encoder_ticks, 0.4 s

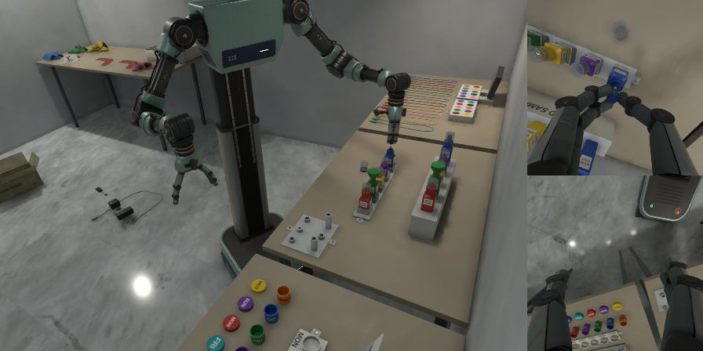R joints 0 38 109 39 -105 -90, 410 -386 222, 0 0 -100, -21 98 0, 126, tips 0 -75 146, 12 74 147, -12 74 147. L joints 5 38 86 42 -88 -44, 457 451 158, 7 -7 -99, -74 67 -10, 5, tips 0 11 145, 12 -12 146, -12 -10 146. Torso joints 901. Base. Camera 1404 -583 897, -76 35 -55, 47 88 -9
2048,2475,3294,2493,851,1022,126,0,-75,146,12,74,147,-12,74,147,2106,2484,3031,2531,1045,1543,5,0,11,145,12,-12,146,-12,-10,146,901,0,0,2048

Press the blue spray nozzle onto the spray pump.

2048,2475,3294,2492,851,1022,126,0,-75,146,12,74,147,-12,74,147,2107,2479,3022,2526,1052,1538,0,0,-2,139,12,0,141,-12,0,142,901,0,0,2048
